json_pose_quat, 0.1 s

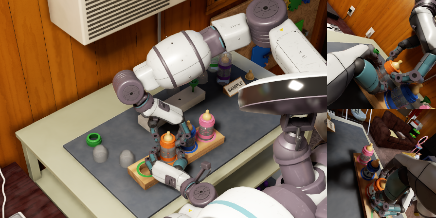R 639 -115 128, 0 -1 -100, -70 -71 1, 42, tips 21 25 153, 30 88 155, 5 88 155. L 631 -107 74, 70 -68 -22, -70 -72 1, 45, tips 21 -24 153, 29 -90 155, 6 -90 155. Base. Camera -217 691 1269, 56 -51 -66, -67 -74 1
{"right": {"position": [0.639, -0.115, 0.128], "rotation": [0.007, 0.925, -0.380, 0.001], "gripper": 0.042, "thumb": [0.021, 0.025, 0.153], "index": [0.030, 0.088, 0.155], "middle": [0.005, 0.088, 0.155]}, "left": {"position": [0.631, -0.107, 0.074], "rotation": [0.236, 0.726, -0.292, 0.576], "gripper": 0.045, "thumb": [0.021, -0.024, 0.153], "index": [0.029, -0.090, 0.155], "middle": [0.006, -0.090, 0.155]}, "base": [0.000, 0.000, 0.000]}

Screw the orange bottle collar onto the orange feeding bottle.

{"right": {"position": [0.638, -0.117, 0.126], "rotation": [0.005, 0.830, -0.558, 0.001], "gripper": 0.027, "thumb": [0.024, 0.059, 0.144], "index": [0.029, 0.065, 0.149], "middle": [0.007, 0.076, 0.151]}, "left": {"position": [0.631, -0.108, 0.074], "gripper": 0.030, "thumb": [0.024, -0.057, 0.145], "index": [0.029, -0.067, 0.149], "middle": [0.006, -0.077, 0.151]}}
